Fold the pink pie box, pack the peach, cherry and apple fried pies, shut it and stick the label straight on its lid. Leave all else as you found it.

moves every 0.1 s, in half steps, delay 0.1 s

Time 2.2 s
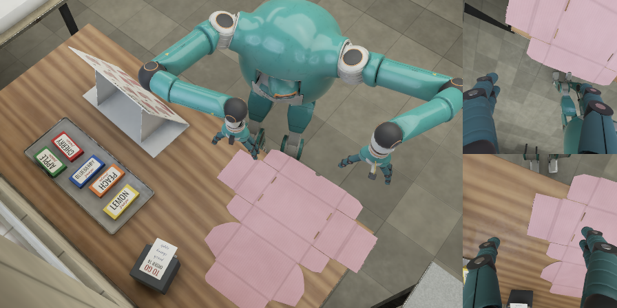C562 R503826424500600500595500469126t500425646i512574647m488574647e438777460 L605814397500600500405500531126t500575645i512426647m488426647e665770439

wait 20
R500502496498502498500
R503504488494502497500
R506506481491504495500
R507508475487506492500
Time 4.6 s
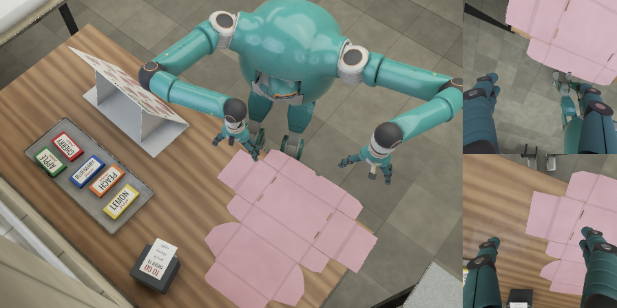C562 R504826422502600497595498468126t500425646i512574647m488574647e438777460 L605814397500600500405500531126t500575645i512426647m488426647e665770439

R508510467483506490500e493504505
R511510459481506488500e493504505
R514508451477506487500e493504505
R517508446471506486500e493506505
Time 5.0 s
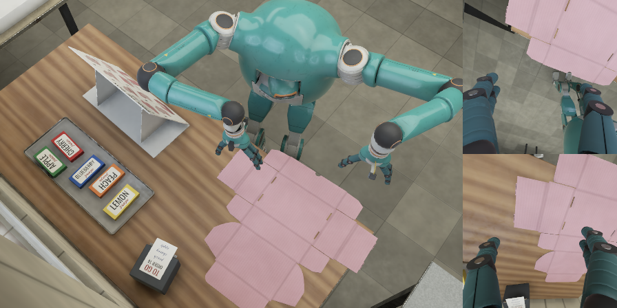C562 R506828414509598485592486464126t500425646i512574647m488574647e437779461 L605814397500600500405500531126t500575645i512426647m488426647e665770439

R517506442468506484500e493510505
R518502436466504482500e493510505
R520496434464500481500e491508507
R522490434460498481500e491510507
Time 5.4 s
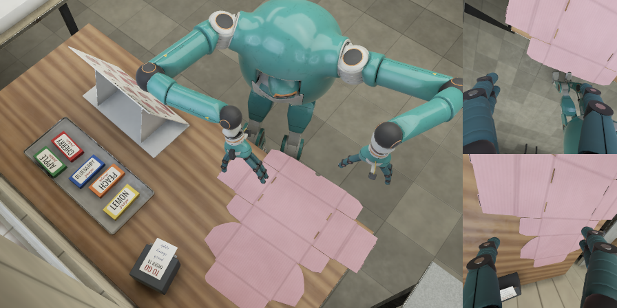C562 R511829401521590462588466467126t500425646i512574647m488574647e436780462 L605814397500600500405500531126t500575645i512426647m488426647e665770439

R524484436458496479500e489514509
R527478443458492479500e489514509
R531474449456486478500e489514509
R535468460454482478500e487516510
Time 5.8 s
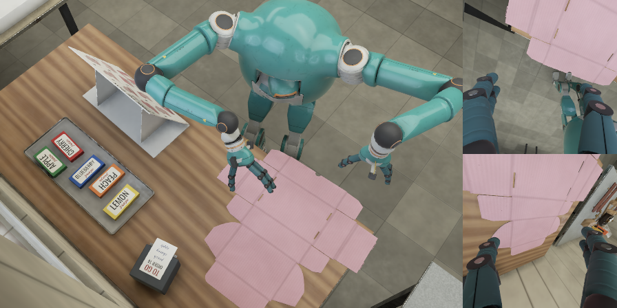C562 R518824387536571439582445484126t500425646i512574647m488574647e434783463 L605814397500600500405500531126t500575645i512426647m488426647e665770439

R537466474456476478500e489514511
R541466491458470479500e488512513
R543468507460466481500e486516512
R547476526462462483500e489520511
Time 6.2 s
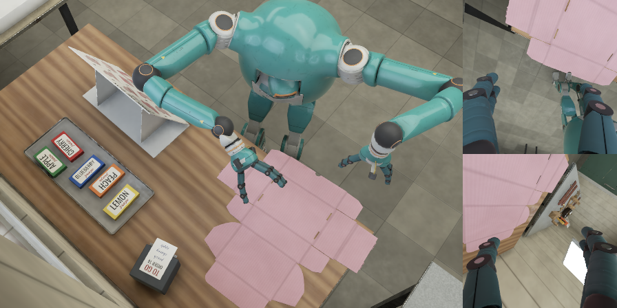C562 R527816383558542430571432519126t500425646i512574647m488574647e432785465 L605814397500600500405500531126t500575645i512426647m488426647e665769439

R547482544466456486500e489518511
R547480560467450488500e488512513
R541476574460446495500e488508513
R533446579445442505500e488492515
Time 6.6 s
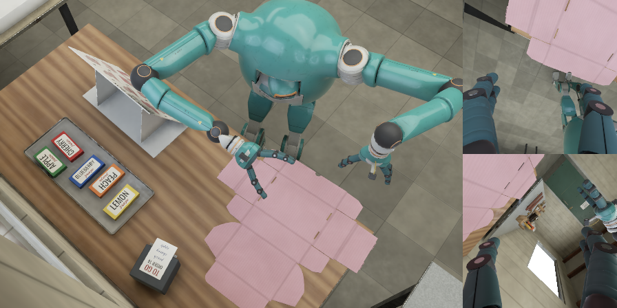C562 R537811394583519447551436557126t500425646i512574647m488574647e429789467 L605814397500600500405500531126t500575645i512426647m488426647e665770439

R520426581428440513500
R509426588418438524500
R499442591418440528500e492464517
R487468589421440533500e492472517
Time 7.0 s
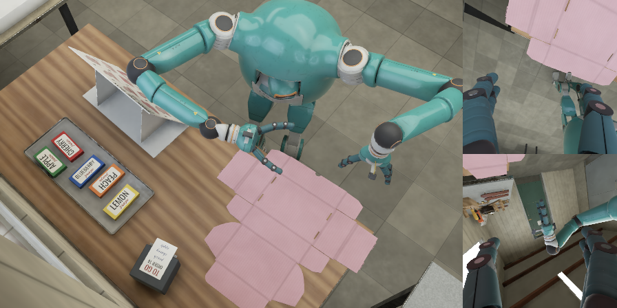C562 R541797413598510481521484597126t500425646i512574647m488574647e426784471 L605814397500600500405500531126t500575645i512426647m488426647e665770439

R470492581425442539500e492470519
R457510569432446542500e494470517
R443522555438450547500e491472521
R432530542443454549500e496470518
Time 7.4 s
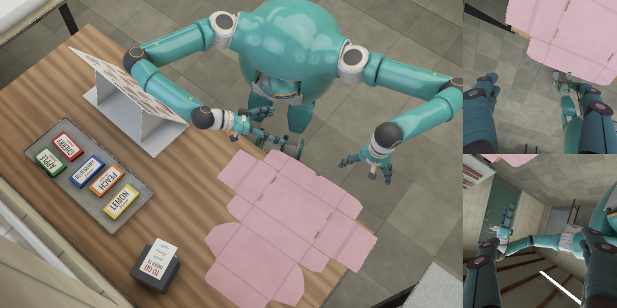C562 R533798431593535510476537590126t500425646i512574647m488574647e424778475 L605814397500600500405500531126t500575645i512426647m488426647e665770439

R422530527451458550500e496470516
R413528515455462551500e496474518
R408524507461466552500e496480516
R405516500468472550500e498480514
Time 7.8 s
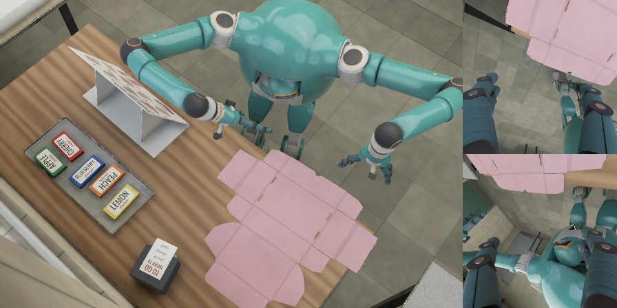C562 R515805436569571515437549560126t500425646i512574647m488574647e423773480 L605814397500600500405500531126t500575645i512426647m488426647e665770439

R406510494472478549500e498478516
R410500491476482545500e496484516
R416496492481486542500
R423490490483490538500
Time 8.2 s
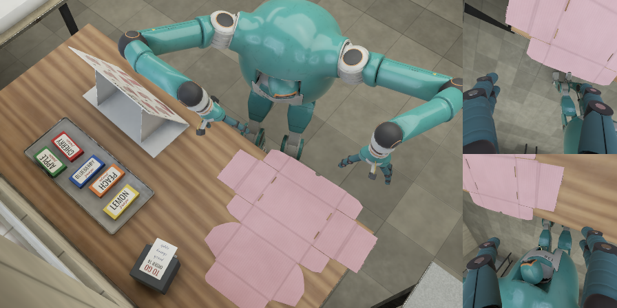C562 R494808434539592507414533540126t500425646i512574647m488574647e421769484 L605814397500600500405500531126t500575645i512426647m488426647e665770439

R433486492488492533500
R442486495490494529500e499492506
R452488496493496523500e500496504
R462490497496498518500e500496504
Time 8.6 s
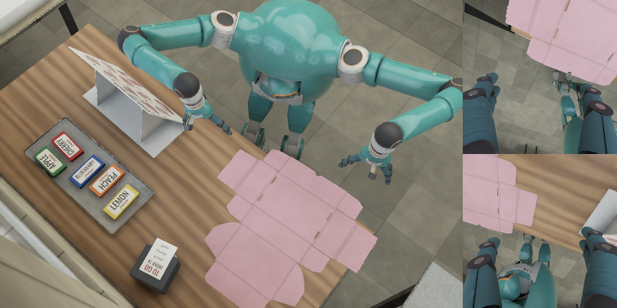C562 R478805432515599499406514532126t500425646i512574647m488574647e421766486 L605814397500600500405500531126t500575645i512426647m488426647e665770439

R472492499496500514500e500496504
R486494500497500508500e500498502
R496498500
hold
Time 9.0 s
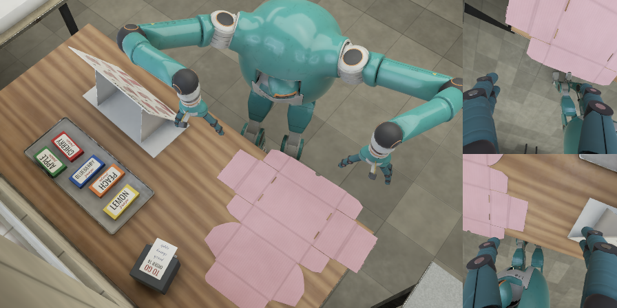C562 R474804432509600497406509532126t500425646i512574647m488574647e421766487 L605814397500600500405500531126t500575645i512426647m488426647e665770439

R500500500
hold
Rt500503500i500497500m500497500 L496502498t500497500i500503500m500503500
Rt500512500i500488500m500488500 L463514473t500488500i500512500m500512500
L426528444502500502500t500488500i500512500m500512500
Rt500510499i500489499m500489499 L404536432501500504500t500490500i500511500m500511500
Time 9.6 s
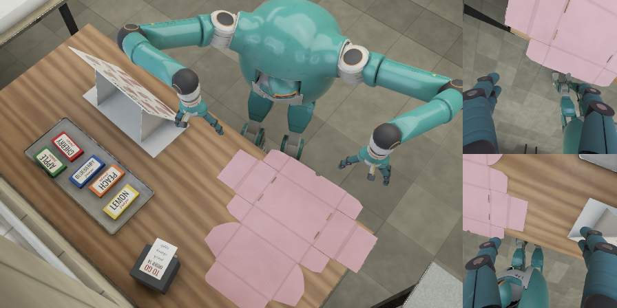C562 R474804432509600497406509532123t500429646i512569647m488569647e421766487 L602815395499600500405500531123t500571646i512430647m488430647e663771436

Rt500507499i500490499m500490499 L402536429t500493500i500511500m500511500
Rt500506500i500489500m500489500 L404536432500500504500t500494500i500511500m500511500
Rt500506500i500488500m500488500 L404536432t500494500i500511500m500511500
Rt500506500i500487498m500487498 L404536430500500504500t500494499i500511499m500511499e406522446
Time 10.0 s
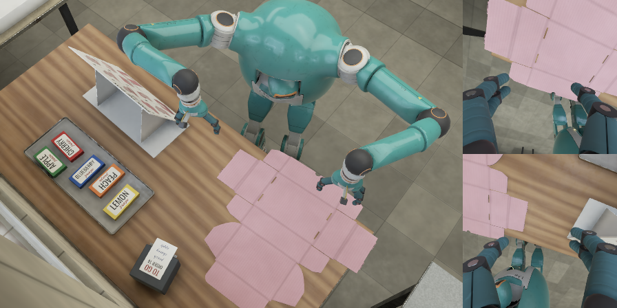C562 R474804432509600497406509532097t500441645i512555646m488555646e421766487 L582822380497600502405496531096t500559646i512445647m488445647e646779417

Rt500508500i500488494m500488494 L404534430500500504500t500493500i500511495m500511495
Rt500508500i500487488m500487488 L404534430500500504500t500492500i500512490m500512490
Rt500509499i500488486m500488486 L404536430t500491499i500513485m500513485
Rt500509495i500496493m500496493 L408534430498500504500t500491495i500510488m500510488
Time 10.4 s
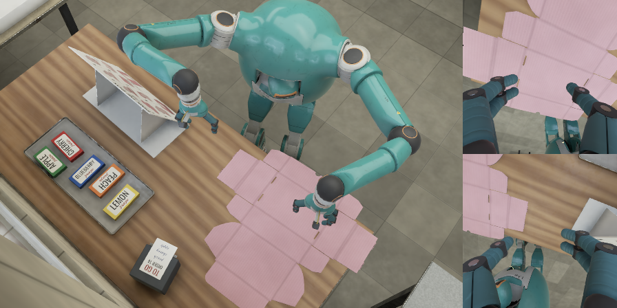C562 R474804432508600497406509532072t500449646i512538641m488538641e421766487 L561830364494600503405493531074t500551646i512460642m488460642e624784406

Rt500509492i500497495m500497495 L412532433t500491492i500503493m500503493
Rt500510489i500498498m500498498 L439522454t500491489i500502498m500502498
Rt500511491i500500499m500500499 L476508483498500502500t500489489
Rt500509499i500496498m500496498 Lt500490498i500505499m500505499
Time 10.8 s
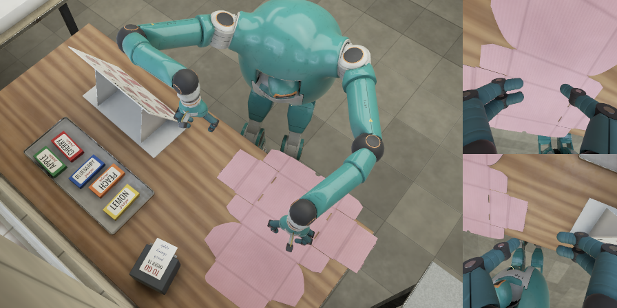C562 R474804432509600497406509532053t500461638i512531631m488531631e421766487 L543837352493600504405492531053t500539638i512469631m488469631e599787403

Rt500498500i500499499m500499499 Lt500501500i500501500m500501500
Rt500500496 Lt500500497
Rt500501494 Lt500500495
Rt500504498i500497499m500497499 L500500498t500497498i500503499m500503499
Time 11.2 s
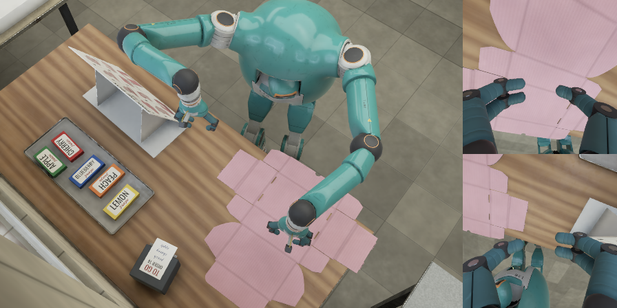C562 R474804432509600497406509532046t500467632i512530630m488530630e421766487 L543836351492600503405491531045t500533632i512471631m488471631e600787403

R498500500t500498501i500500501m500500501 L500500498t500502501i500499500m500499500
Rt500500499 Lt500499499
hold
Ri500501500m500501500 Lt500499498
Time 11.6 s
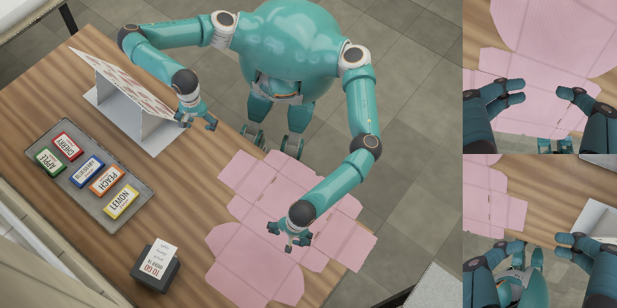C562 R474804432509600497406509532044t500468630i512529631m488529631e421766487 L543837351492600503405491531044t500532631i512471630m488471630e599788403

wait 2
B500503499
B499507497
B498510494
B497514492
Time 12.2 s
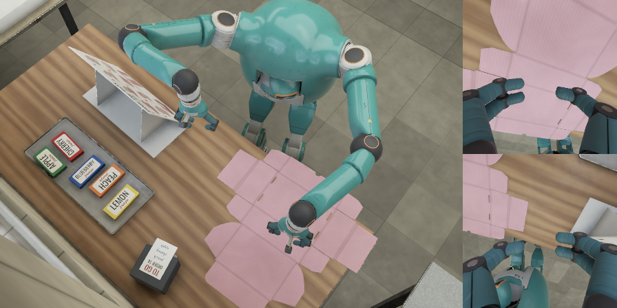C562 R475804432509600497406509532044t500469629i512530631m488530631e422766487 L544837351492600503406491532044t500531629i512470630m488470630e600787402

B497518491
B496521490
B496524488
L500500500 B496527486
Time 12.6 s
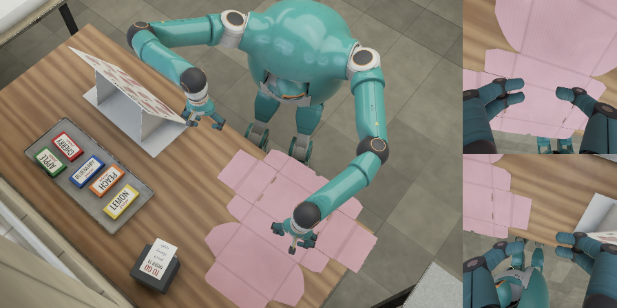C562 R481804433509600497407509535044t500469629i512530631m488530631e428766490 L547837350492600503407491535044t500531629i512470630m488470630e604787400

B495530485
B495532484
R502500500 B494534483
B494535482
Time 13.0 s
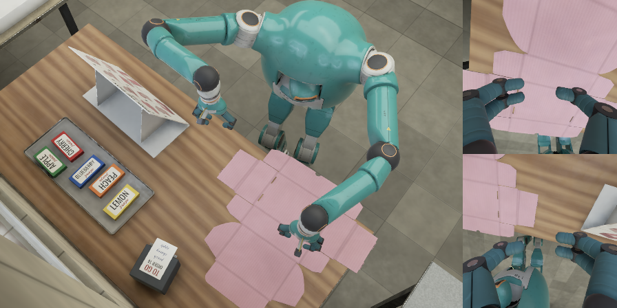C562 R490804434508600497409509539044t500469629i512530631m488530631e440766493 L552836348492600503408491539044t500531629i512470630m488470630e611787396

B494537481
B494538480
B494538480
B494539481
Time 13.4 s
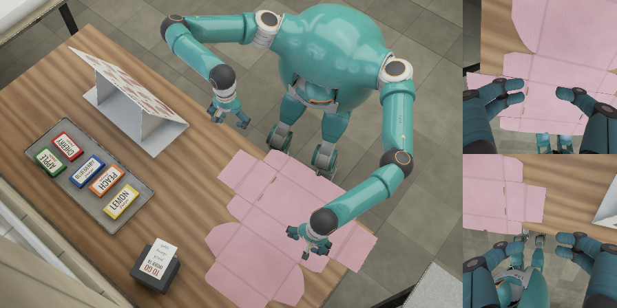C562 R501804435508600496411509545044t500469629i512530631m488530631e454766497 L558836345492600504411491544044t500531629i512470630m488470630e620787390

B494539481
B494538481
B494537481
B494536482
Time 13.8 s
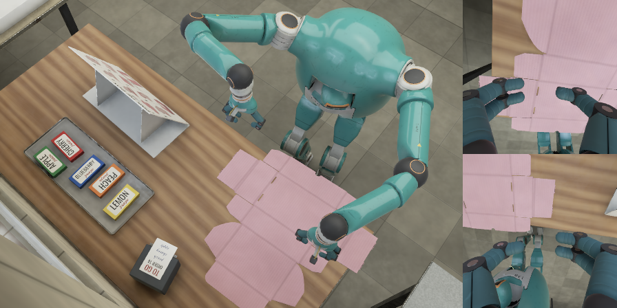C562 R513804435508600496414509550044t500469629i512530631m488530631e470766500 L565836342492600504413491549044t500531629i512470630m488470630e629787383

B494534482
B495532483
B495530485
B495528486
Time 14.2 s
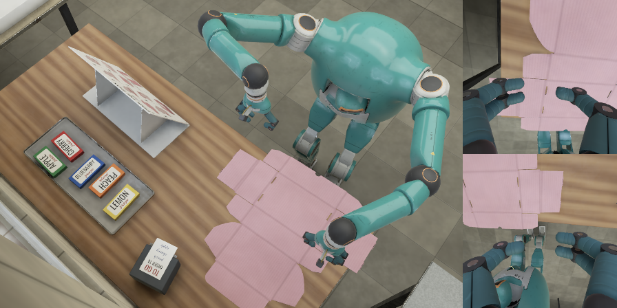C562 R523804435508600495417509554044t500469629i512530631m488530631e484766502 L570836340493600505416491554044t500531629i512470630m488470630e636787377

B496524487
B497521489
B497518491
B497515493
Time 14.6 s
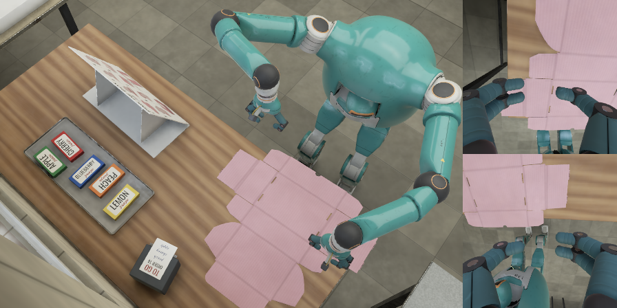C562 R530804435507600495419509557044t500469629i512530631m488530631e494766503 L573836337493600505418491557044t500531629i512470630m488470630e641787372

B498511494
B499507496
B499504498
hold
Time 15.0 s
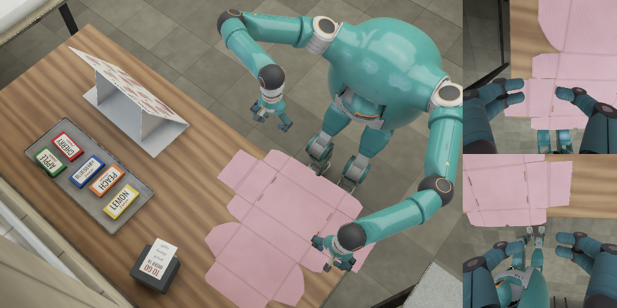C562 R533804434507600495419509559044t500469629i512530631m488530631e499766503 L575836336493600505419491558044t500531629i512470630m488470630e644787369

hold
hold
hold
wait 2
R476530467 L495512493
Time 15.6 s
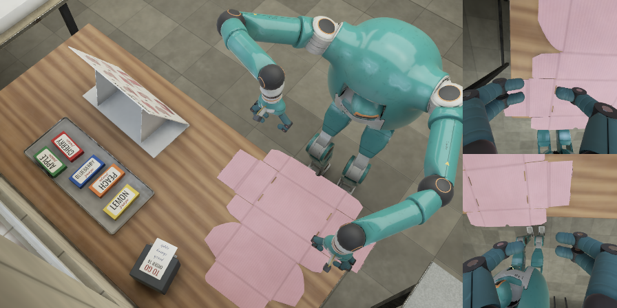C562 R533804434507600495419509559044t500469629i512530631m488530631e499766503 L575837336493600505419491558044t500531629i512470630m488470630e644787369

R450562433 L488520486
R438578418 L489518489
R438576418
R441574420
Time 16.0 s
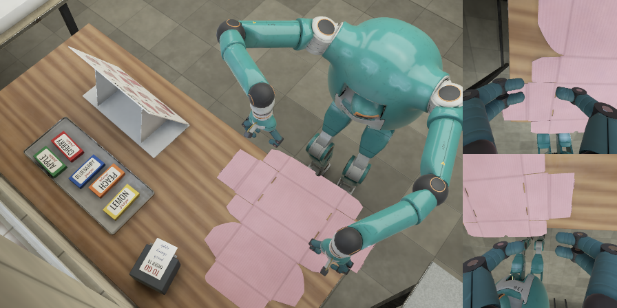C562 R525815423508600495420509559044t500469629i512530631m488530631e499772496 L573839334493600505419491558044t500531629i512470630m488470630e641789370

R441574420e514530437 L500500500
R440576418e518534434
R438574418498500504500
R439574420
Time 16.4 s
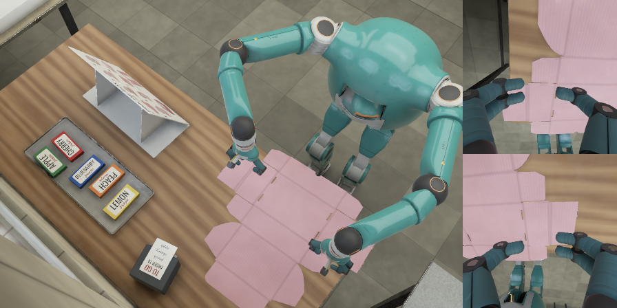C562 R513830405509600495420510559044t500469629i512530631m488530631e502779482 L573839334493600505419491558044t500531629i512470630m488470630e641789370

R445566425
R466544453500500502500
hold
hold
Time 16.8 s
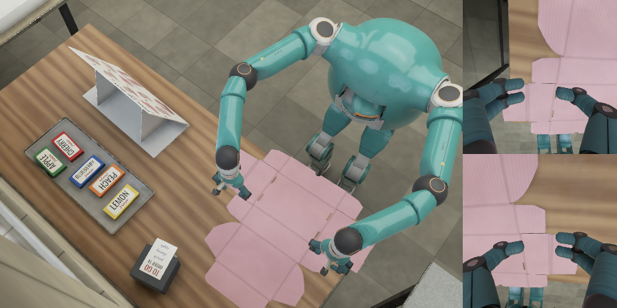C562 R502844390508600496420509559044t500469629i512530631m488530631e509788467 L573840334493600505419491558044t500531629i512470630m488470630e641789370

R498498500
hold
hold
hold
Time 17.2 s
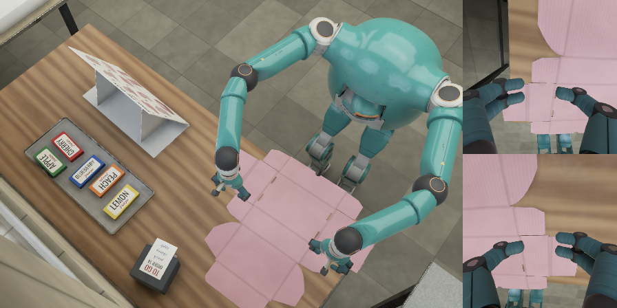C562 R502844390507600495419509559044t500469629i512530631m488530631e510788467 L573839334493600505419491558044t500531629i512470630m488470630e641789370

hold
hold
R502498498 L502500502
hold
hold
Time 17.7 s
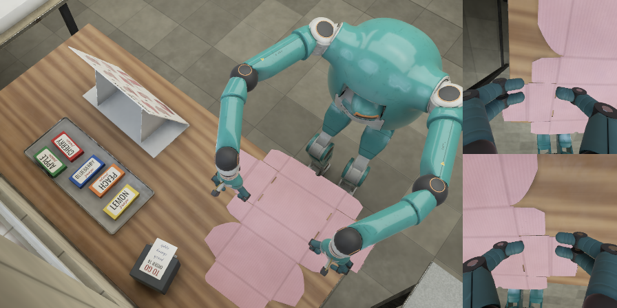C562 R502844390507600495419509559044t500469629i512530631m488530631e510787467 L573839335493600505419491558044t500531629i512470630m488470630e641789370

hold
B501500499
B507505495
B518513487
R499502496 B528520480
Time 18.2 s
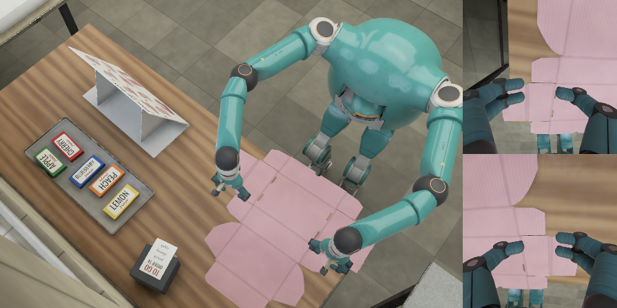C562 R502843390507600495420509559044t500469629i512530631m488530631e509787466 L572839334493600505419491558044t500531629i512470630m488470630e641789369

L499506490 B532523477
B529522478
B520515484
B508506494
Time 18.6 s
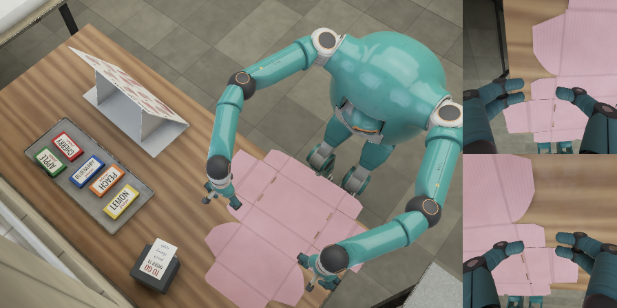C562 R495844382507600495424509564044t500469629i512530631m488530631e508787459 L562840322493600506423491563044t500531629i512470630m488470630e632789353

hold
hold
hold
hold
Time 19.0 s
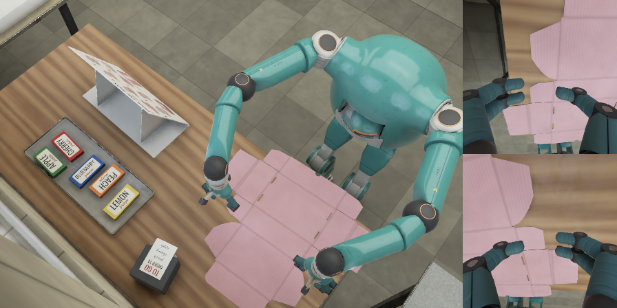C562 R494843382507600494424509565044t500469629i512530631m488530631e507787457 L560839321493600506424491564044t500531629i512470630m488470630e631789351

hold
hold
R504500500 L500500504
R518510498500498500500t500495505i500509509m500509509 L502510518500498500500t500504505i500491509m500491509
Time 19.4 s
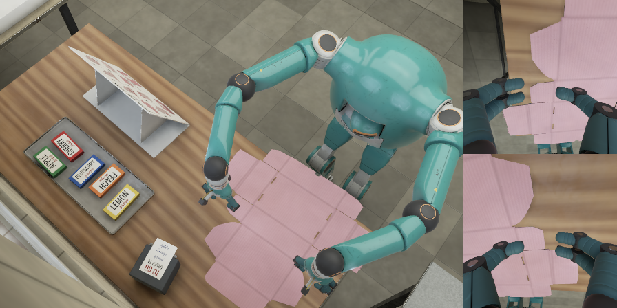C562 R494844382507600495424509565044t500469629i512530631m488530631e507787458 L560839321493600506424491564044t500531629i512470630m488470630e631789351

R535520496502496502500t500490513i500515516m500515516 L506520535500496498500t500510513i500485516m500485516
R545522498502494502500t500480516i500514513m500514513 L507524543498496498500t500520515i500485513m500485513
R547522498502494502500t500484511i500508506m500508506 L506522545498496500500
R545522498502494502500i500507502m500507502 L506522545500496500500i500493502m500493502
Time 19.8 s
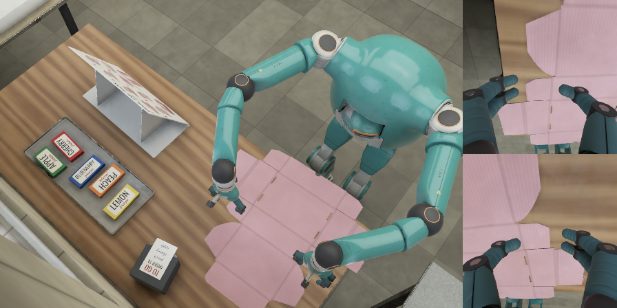C562 R500847381506600495423507563069t500458641i512544644m488544644e507789458 L561843327494600505422492563068t500542641i512456644m488456644e635791349

R545522496502494502500 L504524545500496498500t500503501
R539522497500494500500 L504524545500496498500i500496501m500496501
R531524498500496500500t500500499 L504522545500496498500
R518524500 L505522537
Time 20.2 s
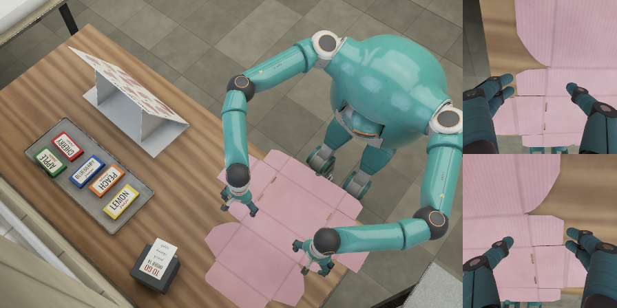C562 R509852381505600496420506559085t500448646i512550646m488550646e507790458 L562848337495600504421494560085t500552646i512450646m488450646e639793347

R510524499 L504524529500498500500
R504526500 L504526519
R502526500500498500500 L501526508
R500526500 L500524502500500498500
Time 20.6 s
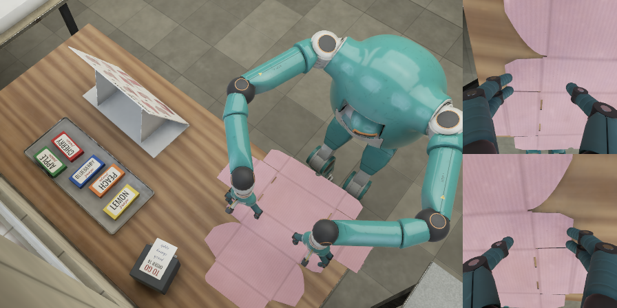C562 R512857381504600497420506559086t500448645i512551646m488551646e507793457 L563853343495600503419494559086t500552645i512449647m488449647e640796347

R500522500 L500524500
R500514500 L500524500
L500522500
L500516500
